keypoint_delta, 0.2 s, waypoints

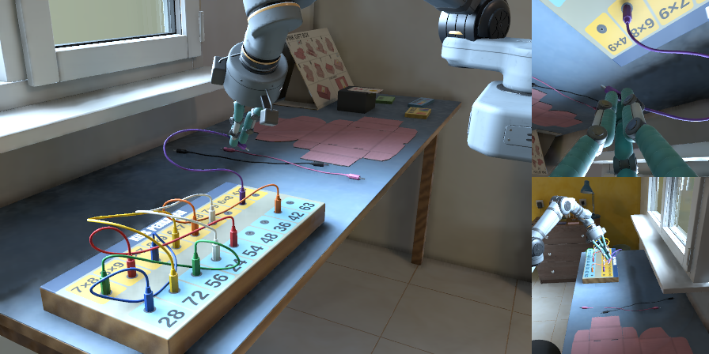R -54 271 949, -22 80 55, -48 40 -78, 7. Camera 430, 0 35 94, 100 0 0

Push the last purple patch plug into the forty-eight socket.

R515493454488496500484484516
